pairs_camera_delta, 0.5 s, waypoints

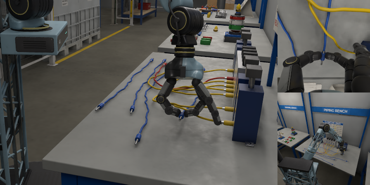R 132 70 1045, -1 99 13, 98 4 -18, 7, tips 0 -18 157, 30 100 174, 0 13 159, -30 101 173. Base. Camera 1293, 4 -94 -33

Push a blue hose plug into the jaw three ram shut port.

position x=+2 y=-25 z=-6 rotation rx=+0.0 ry=-4.7 rz=-2.6 grip=-7 thumb thumb_x=+0 thumb_y=+13 thumb_z=-7 index index_x=+0 index_y=-5 index_z=+2 middle middle_x=+0 middle_y=-20 middle_z=-12 ring ring_x=+0 ring_y=-7 ring_z=+3 | base forward=+0 left=+0 turn_left=+0.1
